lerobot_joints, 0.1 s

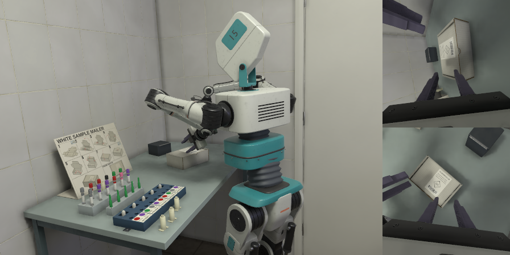R joints 109 23 -107 83 110 -71 14, 539 -59 178, 11 20 -97, 66 -74 -8, 50. L joints 107 22 -129 138 24 -90 46, 466 105 132, 85 -2 -52, -52 -10 -85, 50. Torso joints 390. Base. Camera -904 989 559, 81 -55 -19, -57 -82 -6
{"right_j1.pos": 109.2, "right_j2.pos": 23.4, "right_j3.pos": -106.6, "right_j4.pos": 82.8, "right_j5.pos": 110.1, "right_j6.pos": -70.8, "right_j7.pos": 14.4, "right_grip.pos": 39, "left_j1.pos": 106.6, "left_j2.pos": 22.2, "left_j3.pos": -129.5, "left_j4.pos": 138.2, "left_j5.pos": 23.8, "left_j6.pos": -90.1, "left_j7.pos": 46.3, "left_grip.pos": 39, "t1.pos": 390.3, "forward.pos": 0.0, "left.pos": 0.0, "turn_left.pos": 0.0}

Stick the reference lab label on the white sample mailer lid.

{"right_j1.pos": 109.2, "right_j2.pos": 23.1, "right_j3.pos": -106.7, "right_j4.pos": 82.7, "right_j5.pos": 110.0, "right_j6.pos": -70.9, "right_j7.pos": 14.5, "right_grip.pos": 39, "left_j1.pos": 106.5, "left_j2.pos": 22.0, "left_j3.pos": -129.4, "left_j4.pos": 138.1, "left_j5.pos": 23.9, "left_j6.pos": -90.2, "left_j7.pos": 46.3, "left_grip.pos": 39, "t1.pos": 390.3, "forward.pos": 0.0, "left.pos": 0.0, "turn_left.pos": 0.0}
